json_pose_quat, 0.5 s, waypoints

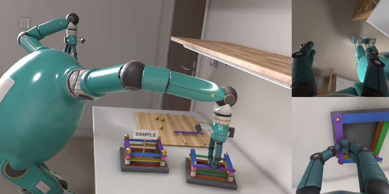R 342 -711 79, 0 0 -100, 65 76 0, 0, tips 0 -8 146, 12 9 147, -12 9 146. L 264 390 236, 0 -1 -100, 0 -100 1, 126, tips 0 75 145, 12 -74 147, -12 -74 147. Base. Camera -450 -1351 537, 58 78 -25, 82 -57 11
{"right": {"position": [0.342, -0.711, 0.079], "rotation": [0.001, 0.344, 0.939, -0.001], "gripper": 0.000, "thumb": [0.000, -0.008, 0.146], "index": [0.012, 0.009, 0.147], "middle": [-0.012, 0.009, 0.146]}, "left": {"position": [0.264, 0.390, 0.236], "rotation": [0.005, 1.000, -0.001, -0.001], "gripper": 0.126, "thumb": [0.000, 0.075, 0.145], "index": [0.012, -0.074, 0.147], "middle": [-0.012, -0.074, 0.147]}, "base": [0.000, 0.000, 0.000]}

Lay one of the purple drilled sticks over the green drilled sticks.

{"right": {"gripper": 0.008, "thumb": [0.000, -0.013, 0.145], "index": [0.012, 0.012, 0.146], "middle": [-0.012, 0.012, 0.146]}}
